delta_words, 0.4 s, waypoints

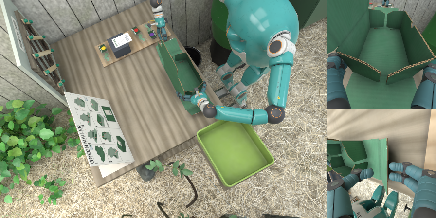R -124 1181 966, 13 80 -59, -33 59 73, 29, tips 0 -24 129, 12 23 131, -12 22 131. L 24 1206 631, -39 45 80, 90 1 43, 126, tips 0 89 136, 12 -80 142, -12 -78 143. Base. Camera 1254, -10 92 39, 99 11 0

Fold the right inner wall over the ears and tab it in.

R right 17 down 39 near 12 tipnear 3 cw 1 tipright 2 close 15t500506500i500490500m500490500 L down 2 away 1 tipaway 0t500493504i500502500m500512505 B500500500
